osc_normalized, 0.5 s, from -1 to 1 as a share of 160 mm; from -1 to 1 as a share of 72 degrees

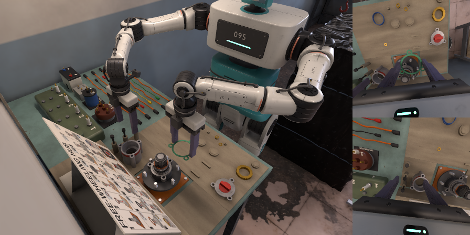R 542 -220 945, 0 0 -100, 5 100 0, 85. L 503 38 979, -1 0 -100, 10 99 0, 77. Base. Camera 919 358 1602, -56 -47 -68, -65 76 1

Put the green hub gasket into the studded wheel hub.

[0.000, 0.000, 0.000, 0.000, 0.000, 0.000, -0.33, 0.381, -0.252, -0.080, 0.000, -0.001, 0.003, -0.06, 0.000, 0.000, 0.000]
